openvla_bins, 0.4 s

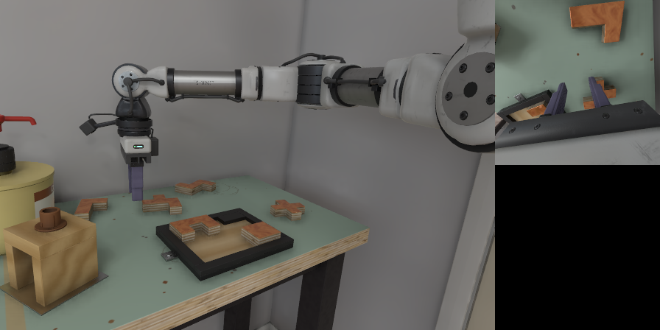R -236 54 661, -7 97 25, -44 -25 86, 42. Camera 299, 7 -97 -25

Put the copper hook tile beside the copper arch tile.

73 121 150 126 148 134 97
